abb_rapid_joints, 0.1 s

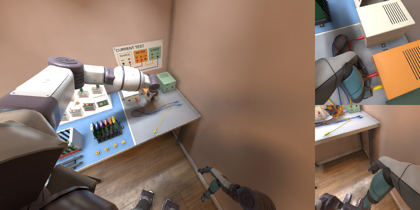R joints -30 13 10 134 40 -81 13, 231 -201 -22, -35 45 -82, 93 4 -37, 119, tips 21 -14 152, 30 130 154, 6 130 154. L joints 84 44 -106 91 -116 65 23, 738 267 49, 66 -23 -72, 53 -54 66, 10, tips 24 -37 133, 26 -80 136, 9 -54 92. Torso joints 569. Base. Head 19 49. Camera 100 25 723, 62 21 -76, 32 -95 0
T_ROB_R: MoveAbsJ [-29.8,13.5,10.5,134.0,39.6,-80.5,12.9], vmax, fine, tool0;
T_ROB_R: g_MoveTo 119.0;
T_ROB_R: Set_thumb [21.3,-13.6,151.9];
T_ROB_R: Set_index [29.9,129.7,153.6];
T_ROB_R: Set_middle [5.7,130.3,154.5];
T_ROB_L: MoveAbsJ [83.9,44.3,-105.6,90.8,-116.3,65.4,22.7], vmax, fine, tool0;
T_ROB_L: g_MoveTo 9.6;
T_ROB_L: Set_thumb [23.9,-36.8,132.8];
T_ROB_L: Set_index [26.5,-79.6,135.9];
T_ROB_L: Set_middle [8.7,-54.1,92.4];
Set_torso [568.6];
Set_base [0.0,0.0,0.0];
Set_head [18.5,49.3];

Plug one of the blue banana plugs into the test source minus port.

T_ROB_R: MoveAbsJ [-29.9,13.5,10.5,134.0,39.6,-80.4,12.9], vmax, fine, tool0;
T_ROB_R: Set_thumb [21.2,-13.5,151.9];
T_ROB_R: Set_index [30.0,129.5,153.6];
T_ROB_R: Set_middle [5.7,130.2,154.5];
T_ROB_L: MoveAbsJ [84.4,45.6,-105.6,95.1,-117.4,66.9,24.9], vmax, fine, tool0;
T_ROB_L: g_MoveTo 9.3;
T_ROB_L: Set_thumb [24.0,-36.9,132.8];
T_ROB_L: Set_index [26.5,-79.2,135.8];
T_ROB_L: Set_middle [8.4,-54.2,92.4];
